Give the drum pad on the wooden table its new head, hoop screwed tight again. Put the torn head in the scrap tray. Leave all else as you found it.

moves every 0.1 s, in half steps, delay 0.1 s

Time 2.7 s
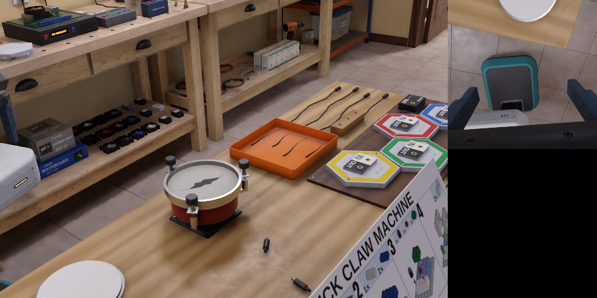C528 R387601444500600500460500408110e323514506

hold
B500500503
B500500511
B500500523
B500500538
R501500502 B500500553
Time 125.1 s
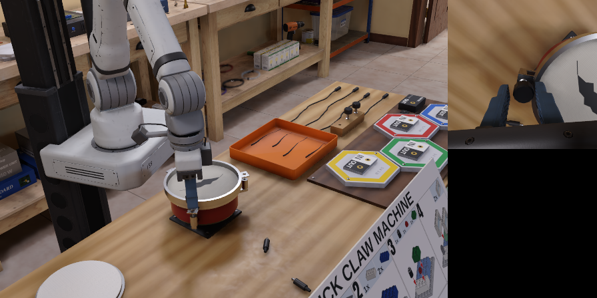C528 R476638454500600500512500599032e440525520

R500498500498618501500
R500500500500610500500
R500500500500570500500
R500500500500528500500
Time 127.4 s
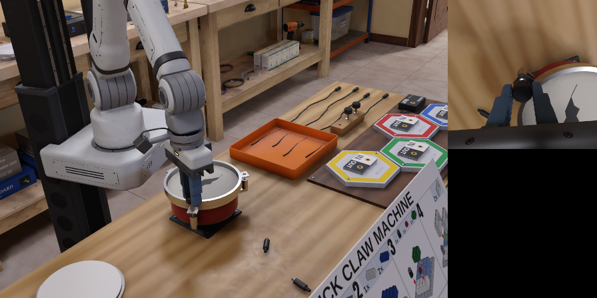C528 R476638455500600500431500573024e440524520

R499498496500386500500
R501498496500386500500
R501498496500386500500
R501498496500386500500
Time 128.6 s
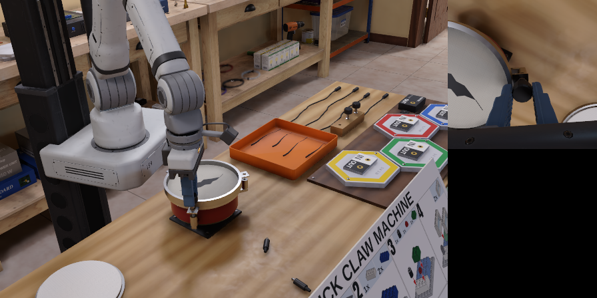C528 R476638454499600500505500400024e440524520

R506498498502386499500
R504498501501386498500
R504498501501386498500
R504498501502386499500
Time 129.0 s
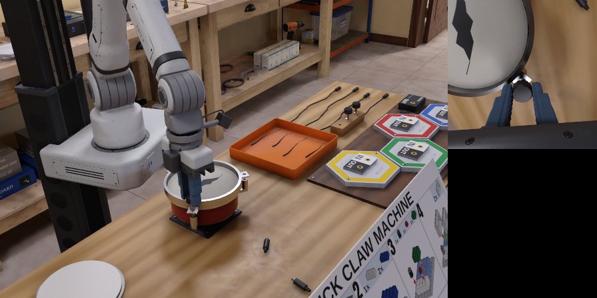C528 R476638454500600500576500434024e440524520

R504498501502386499500
R502498501502394499500
R502494501501430498500
R501490502
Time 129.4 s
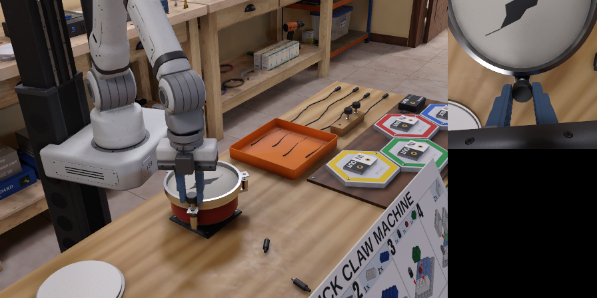C528 R476637454499600500600501505024e440524520

hold
R500498500500500500500
hold
hold
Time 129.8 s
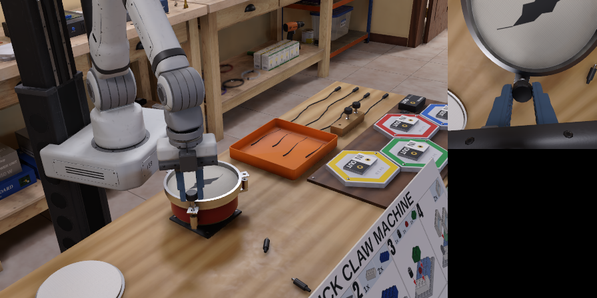C528 R476636454500600500599500510024e440524520

R500478500
R503456503
R519442524500504500500
R538446548500508500500
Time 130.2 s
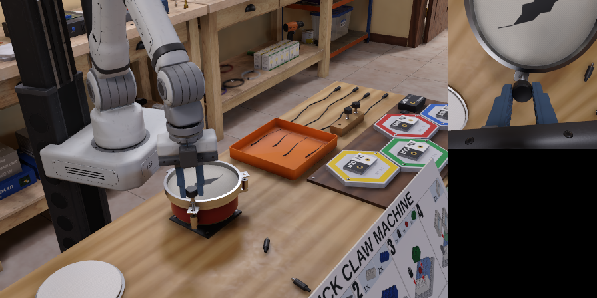C528 R477631455500600500599500510024e438522524

R558466569500508500500
R565488580500508500500
R571500585500508500500
R571500586500508500500
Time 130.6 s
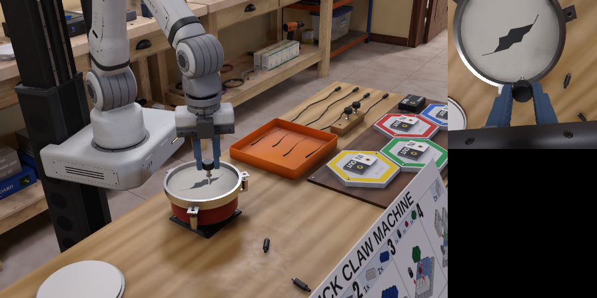C528 R489625469500600500600500504024e440519533

R571500586502508499500
R571500585502508499500
R571500585502508499500
R569500587500508500500
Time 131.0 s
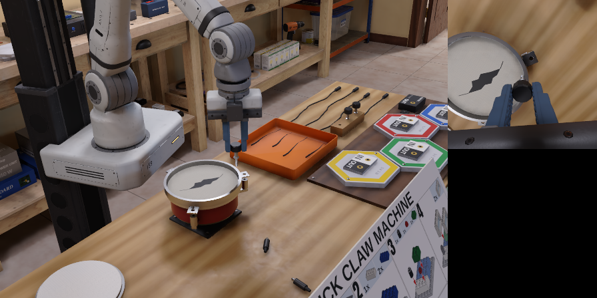C528 R503625486499600500600501498024e444519539

R569500587499508498500
R571500585501508498500
R571500585502508499500
R571500585502508499500
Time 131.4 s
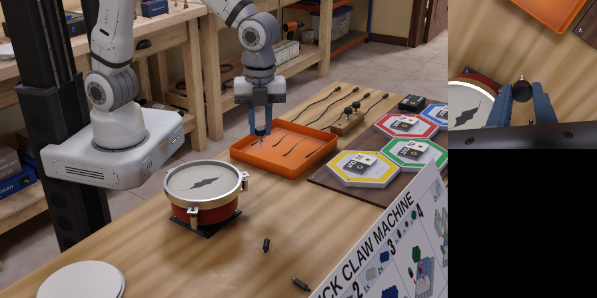C528 R518625504500600500600500492024e449520544

R571500586500506500500
R571500585500506500500
R571502585502508499500
R571500585501508498500
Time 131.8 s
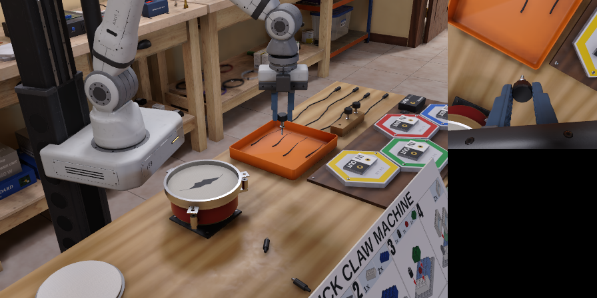C528 R533625522499600499599501488024e457522548

R571500586501508498500
R571500586500508500500
R571500585500508500500
R571500585500508500500
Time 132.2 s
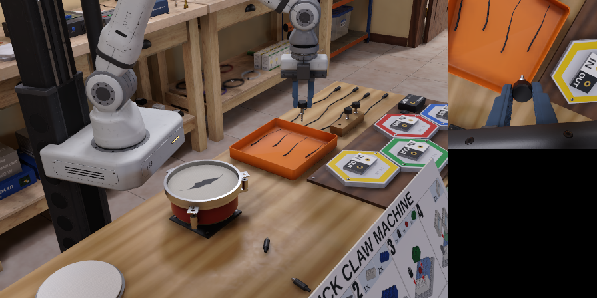C528 R547625539499600500598501482024e467526553

R571500585501508498500
R571500585502508499500
R571500585502508499500
R569506585500508500500
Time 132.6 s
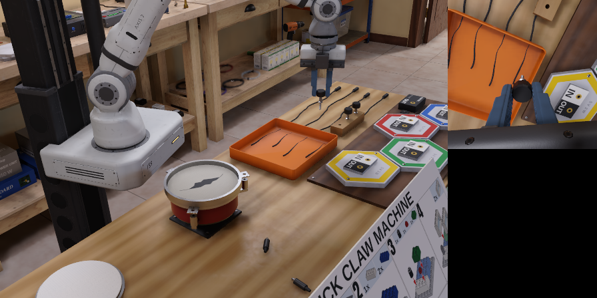C528 R562625557499600500597501476024e478533559

R563526578499508498500
R556548568499508498500
R543562551502506499500
R528562534502506499500
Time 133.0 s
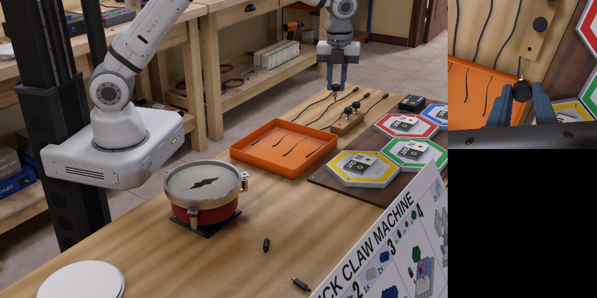C528 R574632572500600499596500470024e489543566

R512540515
hold
hold
hold
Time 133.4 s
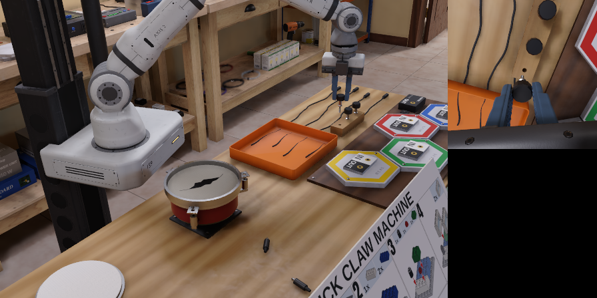C528 R577639575500600500595500468024e491545567

hold
hold
R500514500
R501528498
R503538495
